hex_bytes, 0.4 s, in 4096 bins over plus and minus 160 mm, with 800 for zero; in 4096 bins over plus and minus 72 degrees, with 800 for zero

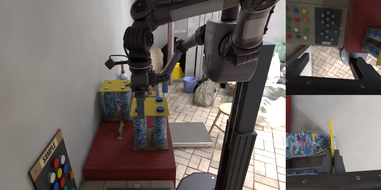R -119 478 1138, -88 0 -48, 1 -100 0, 5. L -15 293 537, 0 100 0, 3 0 100, 110. Base. Camera 1602, -2 43 90, 100 4 0

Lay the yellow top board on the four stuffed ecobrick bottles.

7FD7C17F8802800806C6A800800800800800800000800800800
